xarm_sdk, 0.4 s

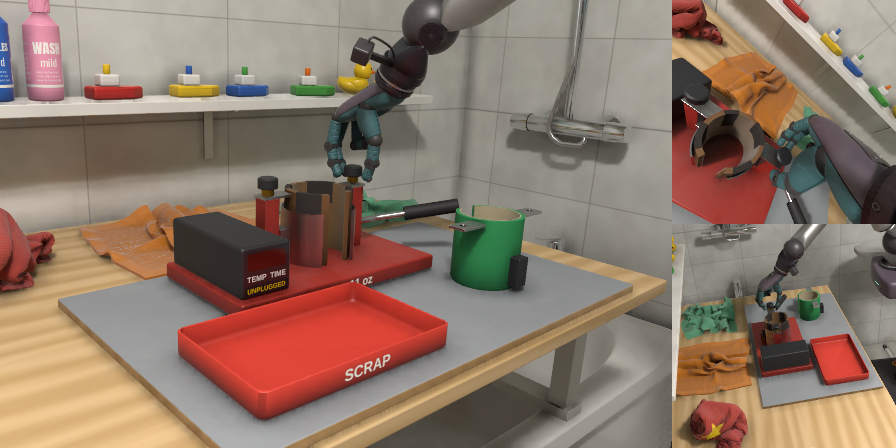R 622 220 154, -2 1 -100, 99 16 -2, 37, tips 15 21 124, 24 73 126, 7 72 125, -10 40 66, -22 39 60. Camera -112 792 324, 78 -57 -26, -59 -81 4
arm.set_servo_cartesian([621.6, 220.3, 154.4, -178.9, -0.5, 99.1])
arm.set_gripper_position(323)
arm.move_thumb(15.0, 21.1, 124.2)
arm.move_index(24.1, 72.8, 125.5)
arm.move_middle(6.7, 72.4, 125.0)
arm.move_ring(-9.9, 40.4, 66.3)
arm.move_little(-21.5, 38.8, 59.9)

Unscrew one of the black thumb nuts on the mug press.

arm.set_servo_cartesian([625.1, 219.9, 159.9, -179.9, 0.1, 46.4])
arm.move_thumb(15.6, 21.4, 124.2)
arm.move_index(24.1, 72.7, 125.6)
arm.move_middle(6.7, 72.5, 125.0)
arm.move_ring(-9.9, 40.5, 66.4)
arm.move_little(-21.3, 38.8, 60.0)
